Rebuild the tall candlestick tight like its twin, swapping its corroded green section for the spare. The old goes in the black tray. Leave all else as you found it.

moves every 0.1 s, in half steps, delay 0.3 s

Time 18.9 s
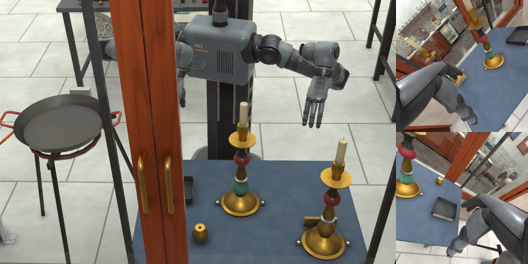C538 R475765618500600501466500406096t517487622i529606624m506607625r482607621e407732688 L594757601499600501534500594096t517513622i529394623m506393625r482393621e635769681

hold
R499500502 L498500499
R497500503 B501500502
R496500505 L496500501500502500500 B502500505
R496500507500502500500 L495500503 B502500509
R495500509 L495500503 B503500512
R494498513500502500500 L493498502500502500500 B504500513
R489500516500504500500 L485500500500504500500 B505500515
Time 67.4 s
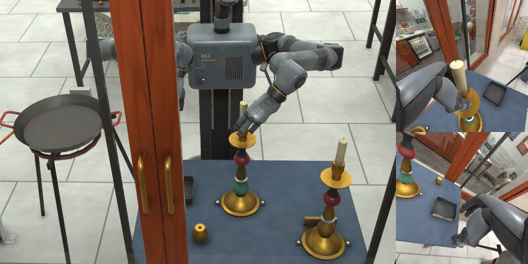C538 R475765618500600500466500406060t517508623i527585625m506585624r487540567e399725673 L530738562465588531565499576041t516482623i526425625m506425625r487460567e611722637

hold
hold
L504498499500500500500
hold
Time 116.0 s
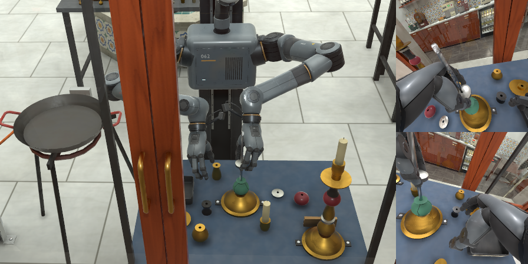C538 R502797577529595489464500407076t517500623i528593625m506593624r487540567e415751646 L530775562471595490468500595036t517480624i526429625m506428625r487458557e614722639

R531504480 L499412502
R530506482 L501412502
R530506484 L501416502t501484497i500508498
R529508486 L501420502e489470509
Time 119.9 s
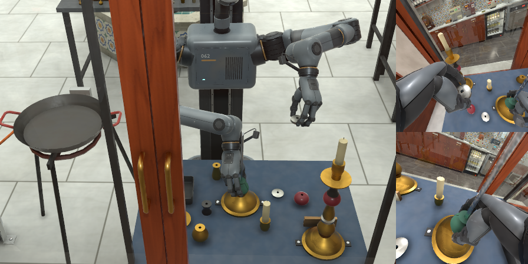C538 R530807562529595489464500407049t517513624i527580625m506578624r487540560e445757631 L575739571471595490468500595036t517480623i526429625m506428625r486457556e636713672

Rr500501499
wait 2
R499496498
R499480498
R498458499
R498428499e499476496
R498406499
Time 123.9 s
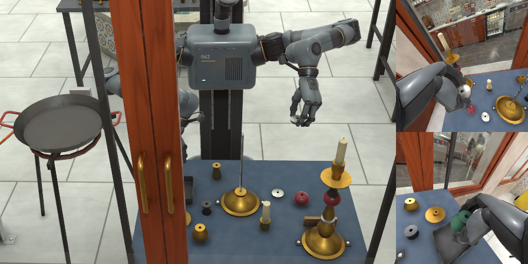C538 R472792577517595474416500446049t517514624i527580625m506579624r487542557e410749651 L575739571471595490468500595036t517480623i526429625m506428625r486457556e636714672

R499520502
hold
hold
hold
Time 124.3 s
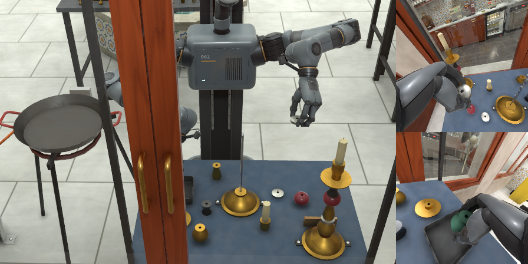C538 R469808578515595473412500452049t517514624i527580625m506579624r487542557e410754653 L575739571471595490468500595036t517480623i526429625m506428625r486457556e636714672

hold
R498516499
R496536501
R498544501
R498542499
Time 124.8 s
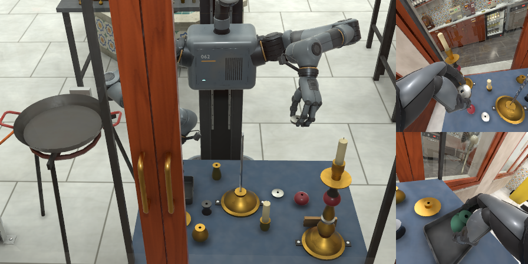C538 R469809578515595473412500452049t517514624i527580625m506579624r487542557e410755653 L575739571471595490468500595036t517480623i526429625m506428625r486457556e636714672

R500534500
R499524502
R500510500
hold
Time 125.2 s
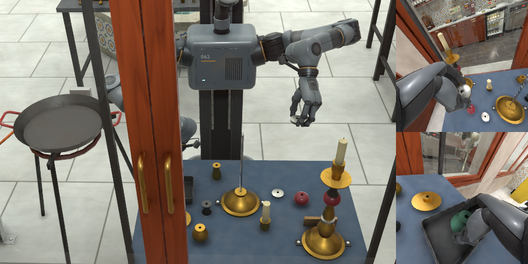C538 R468818578515595473412500452049t517514624i527580625m506579624r487542557e410758653 L575739571471595490468500595036t517480623i526429625m506428625r486457556e636714672

hold
Rm500492498r500501499
Rt501512499i500495500m500494499
Rt500504500i500498500m500498500r500500501
R499496502t500499500i500501500m500501500r500499501
R499494502t500499500i500501500m500501500
R500494500t500499500i500502500m500502500
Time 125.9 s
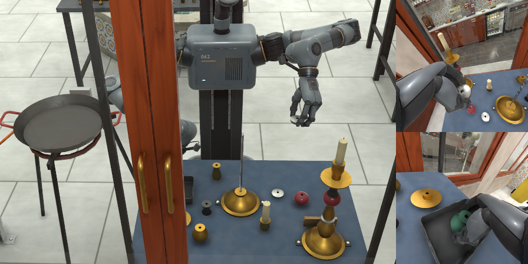C538 R468821578515595473412500452049t517514624i527580625m506579624r486543556e411759653 L575739571471595490468500595036t517480623i526429625m506428625r486457556e636714672

R500494500t500498500i500503500m500502500
R499492502t500494500i501506500m500505500r500500501
R499476504t501489500i501510500m500511500r500499505
R498456506t501486500i501514500m500515500r500498506
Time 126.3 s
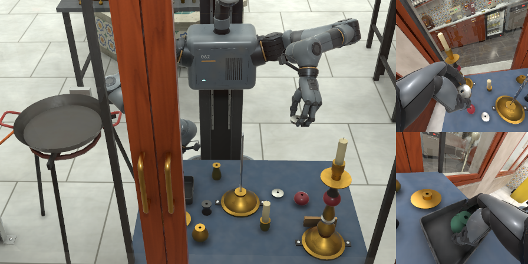C538 R468820578515595473412500452053t516512624i527582625m506581625r487542557e411759653 L575739571471595490468500595036t517480623i526429625m506428625r486457556e636714672

R499438504500498500500t500488500i501511500m500513500r500499506
R502434494502496501500m500507500r500499505
R516454461500488500500r500500503
R529480429500480500500
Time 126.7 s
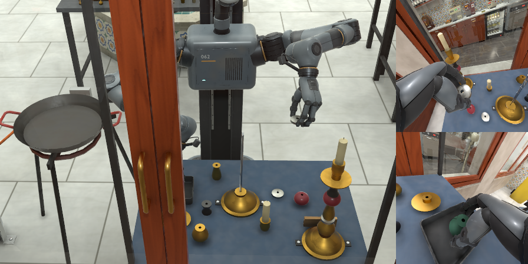C538 R468815578515595473412500452075t517501624i528593625m506593625r487541561e410757653 L575739571471595490468500595036t517480623i526429625m506428625r486457556e636714672

R537498409500476500500r500500501e540514462
R539504401500474500500e547518460
R539508403500474500500
R539508403498474499500
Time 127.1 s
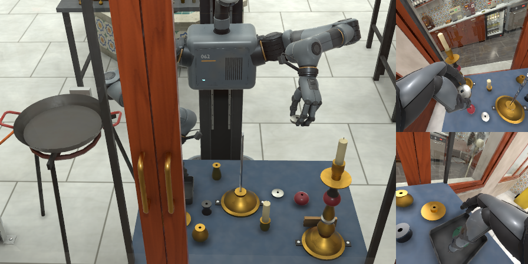C538 R470805573517595474415500447089t516494624i528599625m506600625r487540566e412753650 L575739572471595490468500595036t517480623i526429625m506428625r486457556e636714672

R541508402498474499500
R541508403498474499500
R537508407498474499500
R535508414498476499500
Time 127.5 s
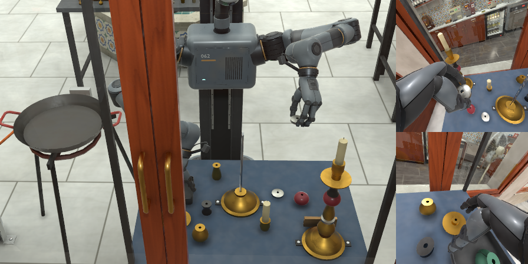C538 R480806550521595479429501430089t516494624i528599625m506600625r487540567e423756641 L575739571471595490468500595036t517480623i526429625m506428625r486457556e636713672

R528506433496482499500
R519504456496488499500
R509502478
R502500492 Lt500485497i500507499m500510497
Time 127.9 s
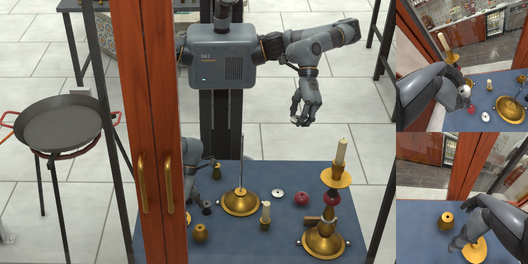C538 R488808530525595484443501418089t516494624i528599625m506600625r487540567e439756633 L575739571471595490468500595036t517480623i526429625m506428625r486457556e636713672

hold
hold
hold
hold
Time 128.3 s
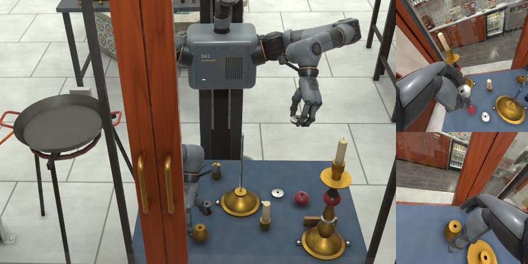C538 R491808524526595484448500415089t516494624i528599625m506600625r487540567e446756630 L575739571471595490468500595036t517480623i526429625m506428625r486457556e636713672

R502516499t500504500i500495500m500495500
R507532498t500510500i499489500m500489500
R511546497t500510500i499489500m500488500
R509548496t500508500i499490500m500488500
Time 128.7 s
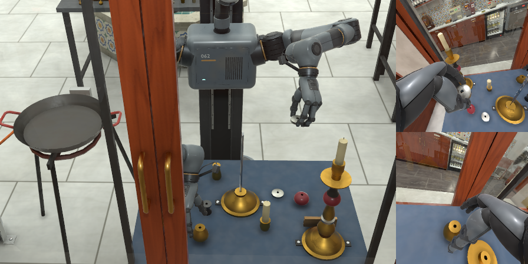C538 R491808524526595483448500415088t516494624i528599625m506599625r487540567e445756630 L575739571471595490468500595036t516481623i526429625m506428625r486457556e636713672

R509544496t500508500i499489500m500488500
R507532498t500508500i499490500m500490500 Lt502484497i500507498
R504516501t500508500i500496500m500495500
Rt500497500m500499500
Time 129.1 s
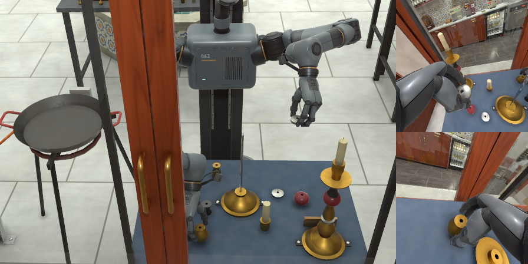C538 R493818523526595484448500415062t517506624i527585625m506584625r487540567e449759630 L575739571471595490468500595036t516481623i526429625m506428625r486457556e636713672

Rt501502499i500497499m500497499r500500499
R500502500t501509499i500494499m500494498r500500497
Rt501514499i499493499m500493498
Rr500500497
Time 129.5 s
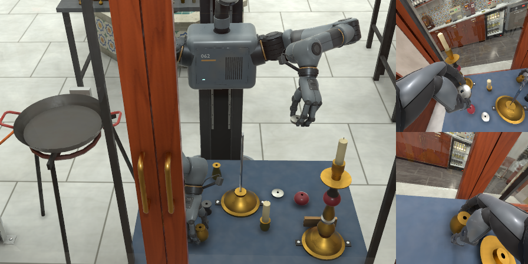C538 R494821523526595484448500415054t517509624i526579625m506579625r487540567e451761630 L575739571471595490468500595036t517481623i526429624m506428625r486457556e636713672

Rt501516498i499491499m500491498r500500497
Rr500500497
Rr500500497
Rt501517499m500491499r500500497
hold
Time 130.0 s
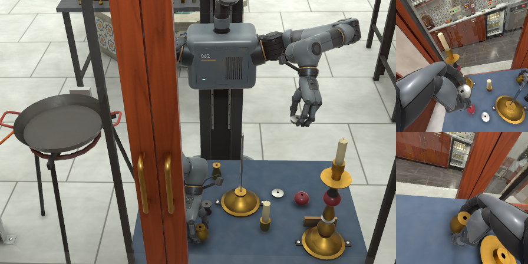C538 R494821523526595484448500415051t517510624i526578624m506578624r487540563e452761630 L575739571471595490468500595036t517481623i526429624m506428625r486457556e636713672

Rr500501498
hold
hold
R500482500m500492498r500501499
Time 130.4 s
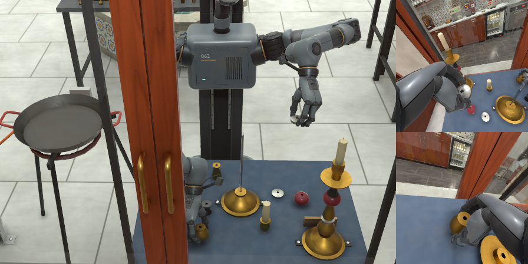C538 R494821523526595483448500415050t517510624i526576624m506576625r487540559e452761630 L575739571471595490468500595036t517481623i526429624m506428625r486457556e636713672

R500460500
R501432502500498500500
R504412509e475474501
R509402519500498500500
R514402529500496500500
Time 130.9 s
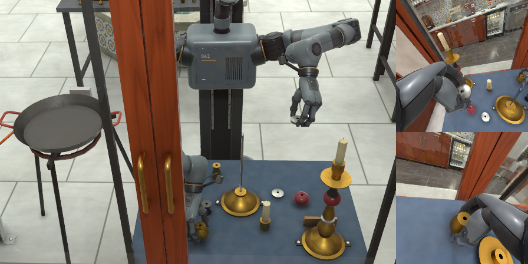C538 R494819523526595484448500415050t517510624i526577625m506577625r487542557e450759630 L575739571471595490468500595036t517481623i526429624m506428625r486457556e636713672

R519404537500494500500
R523408542500494500500
R524410547502494501500
R526410547502494501500
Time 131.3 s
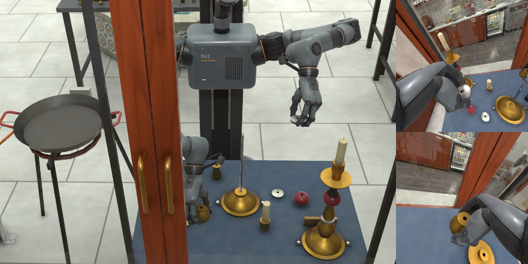C538 R495799526526595484449499414050t517510624i526577625m506577625r487542557e444753630 L575739571471595490468500595036t517481623i526429624m506428625r486457556e636713672

R526412547500492500500
R526410547500492500500e489474501
R524410547502494501500e498470501
R525410549502494501500
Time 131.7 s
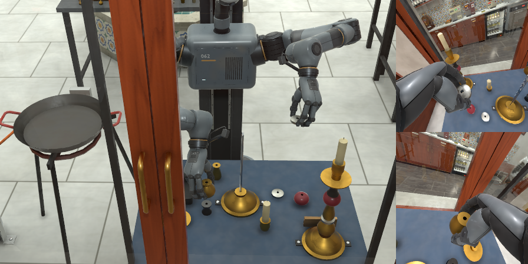C538 R500779536527595485453499412050t517510624i526576625m506577625r487542557e439745631 L575739571471595490468500595036t517481623i526429624m506428625r486457556e636713672

R525410549500492500500
R526412547500492500500
R528414548501494498500
R529418550501494498500
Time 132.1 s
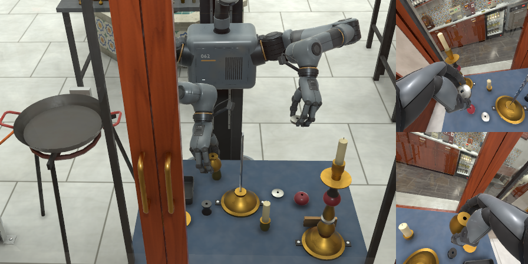C538 R506760546527595487458499409050t517510624i526576625m506577625r487542557e437738632 L575739571471595490468500595036t517481623i526429624m506428625r486457556e636713672

R535434550502494501500
R540452547
R537470538
R529484529
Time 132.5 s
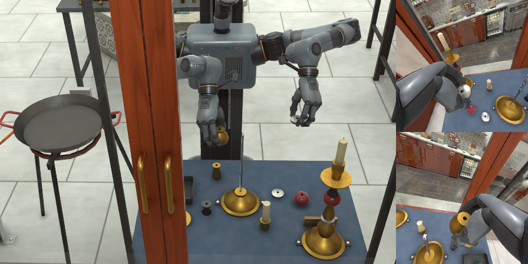C538 R512742556529595488462499407050t517510624i526576625m506577625r487542557e438730633 L575739571471595490468500595036t517481623i526429624m506428625r486457556e636713672

R514494515
R505498506
hold
hold
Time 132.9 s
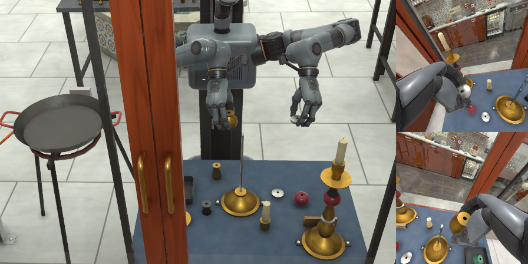C538 R519735565528595489463500407050t517510624i526576625m506577625r487542557e442725632 L575739571471595490468500595036t517481623i526429624m506428625r486457556e636713672

hold
R514498496
R528498489
R540500483
R543504481
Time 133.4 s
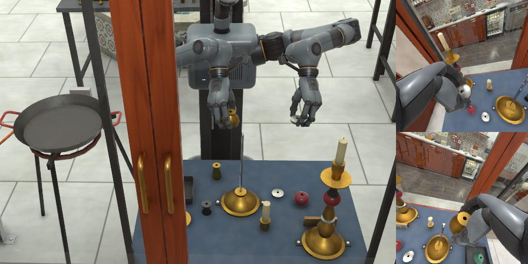C538 R520735565528595489463500407050t517510624i526576625m506577625r487542557e442725632 L575739571471595490468500595036t517481623i526429624m506428625r486457556e636713672

R533510487
R516516494
R504520499e499518498
R498524501
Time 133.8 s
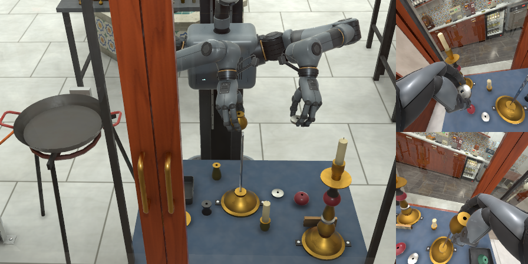C538 R528735562528595489463500407050t517510624i526576625m506577625r487542557e450724630 L575739571471595490468500595036t517481623i526429624m506428625r486457556e636713672

R498534499
R500546500
R500566500
R498584499
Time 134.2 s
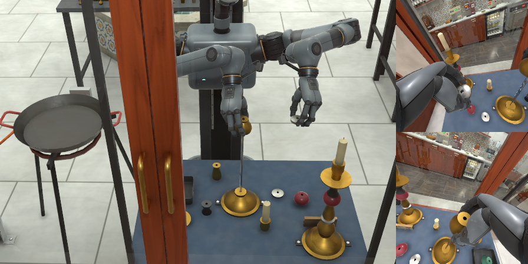C538 R530740561528595489464500407050t517510624i526576625m506577625r487542557e451727629 L575739571471595490468500595036t517481623i526429624m506428625r486457556e636713672

R498594499t500517498r500501499
R499598498
R499598498e487552500
R498598499
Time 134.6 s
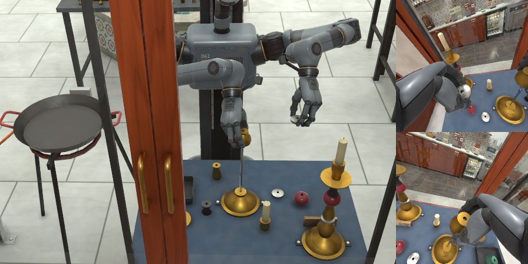C538 R530754561528595489464500407050t516510624i526576625m506576625r487542557e448733629 L575739571471595490468500595036t517481623i526429624m506428625r486457556e636713672

R499598498
R499598498
R499596498
R499594498t503518499i500494500
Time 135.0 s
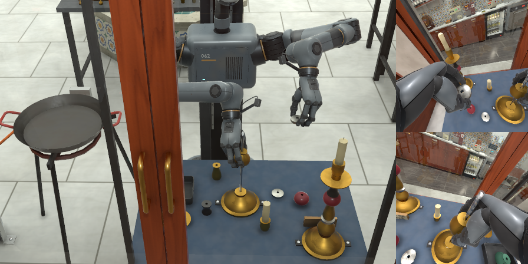C538 R530775561529595489464500407050t515509624i526575624m506576625r486543556e445744629 L575739571471595490468500595036t517481623i526429624m506428625r486457556e636713672

R499578498
R499564498e503534505
R499544498
R499528498
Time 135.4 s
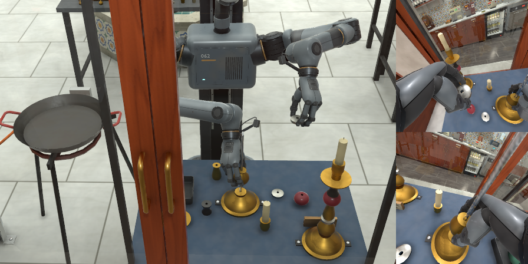C538 R530796561529595489464500407050t515509624i526575625m506576625r486543556e444752630 L575739571471595490468500595036t517481623i526429624m506428625r486457556e636713672

R499512498
hold
hold
hold
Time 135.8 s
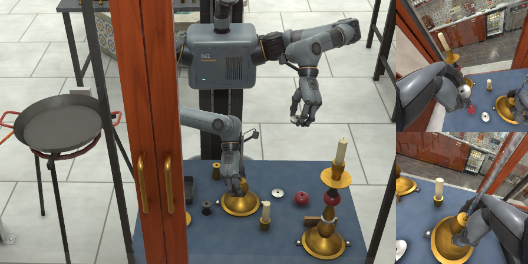C538 R530806561529595489464500407050t516508624i526575625m506575624r486543556e445757631 L575739571471595490468500595036t517481623i526429624m506428625r486457556e636713672

R501506498t501514499i500496499m500495499 L490500497
R501504498t500505500i500499500m500498500 L481500494
R499502498t500499500i500501500m500501500 L477500493t503484497i500507499m499511496
R499498498t500499500i500501500m500501500 L474500495
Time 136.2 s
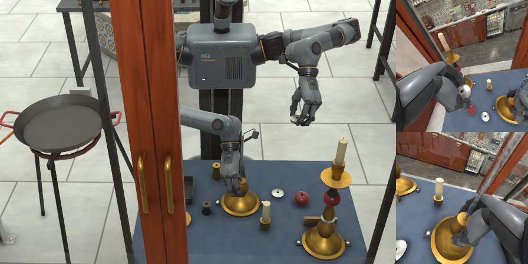C538 R530807561529595489464500407050t517508624i526575625m506575624r486543556e444757631 L575739572471595490468500595036t517481623i526429624m506428625r486457556e636713672

R500494500t500499500i500502500m500502500 L468498495
R498490501t500499500i500503500m500503500 L460496495
R484484506t500496500i501507500m500508500r500499502 L454496495
R469478512t501493500i501513500m500513500r500499505 L452498494t500484497i500507499m499510497e479488473
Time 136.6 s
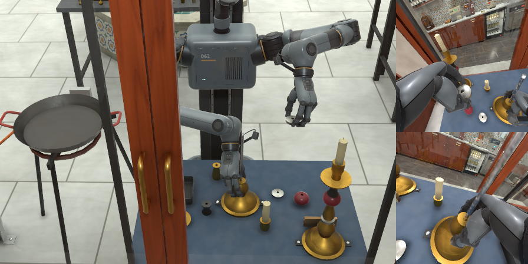C538 R530807561529595489464500407054t516506624i526576625m506576625r486543556e445757631 L570739571471595490468500595036t518481624i526429625m506429624r486457556e634713669

R455470518t501495500i501510500r500499505 L452498492
R445464524t500499500r500499505 L452496492
R443468531500496500500t500503500r500499505 L454496495
R448478541500490500500t500504500r500499505 L454496493
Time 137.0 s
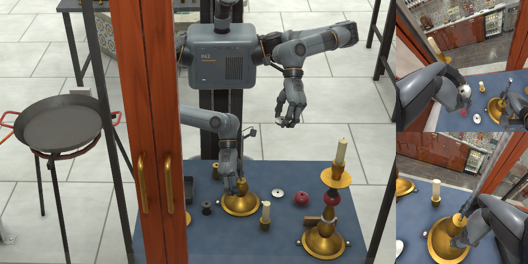C538 R527804562529595489464500407066t516502624i527584625m506584625r487542558e441756632 L561739569471595490468500595036t518481624i526429625m506429624r486457556e631711663

R460496557499482502500 L459496492
R471514571499472502500 L462494493
R480524577502468501500 L464492494
R484526577502468501500 L466494496
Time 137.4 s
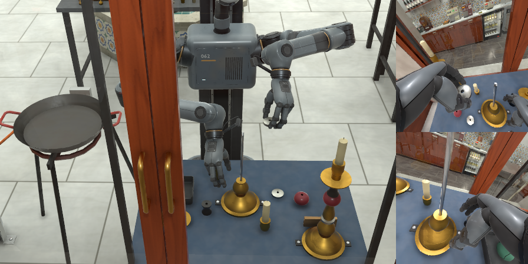C538 R516798568529595489466500406072t517501624i527590625m506590625r487541564e428753637 L552738568471595490468500595036t518481624i526429625m506429624r486457556e625710656

R485526575502468501500 L472496496
R487524567500470500500 L480496496t499484497i500507499
R492518550500478500500 L482496497e487490494
R494514534502486501500 L484496497
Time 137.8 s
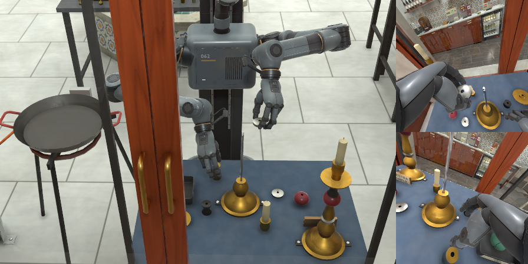C538 R510801585530595496488499401070t517503624i527590625m506590625r487540567e415752647 L543737566471595490468500595036t518481624i526429625m506429624r486457556e620709651

R497508518502492501500
hold
hold
hold
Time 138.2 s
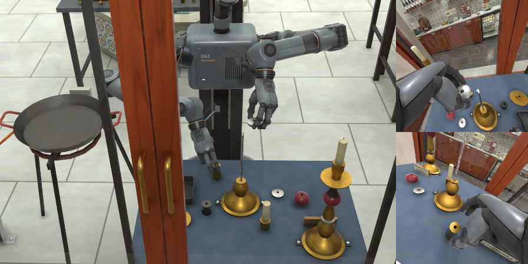C538 R508805597530595501505499400070t517503624i527590625m506590625r487540567e408752654 L538736565471595490468500595036t516481624i526429625m506428624r486457556e617707649

R500498500 L500498500
hold
hold
hold
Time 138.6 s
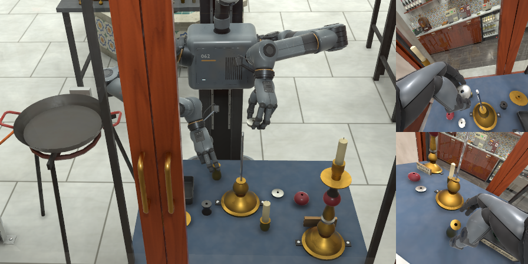C538 R507806598530595502507500400070t517503624i527590625m506590625r487540567e408751655 L538736565471595490468500595036t516481623i526429625m506428624r486457556e617707649

R504518501t500505500i500496500m500494500 L487500496
R506540500t500511500i499491500m500489500 L474500490
R509554498t500512500i499490500m500488500 L463504485t502484497i500506498m499510497
R509560498t500511500i499490500m500488500 L461506484
R509552498t500510500i499488500m500488500 L472514490
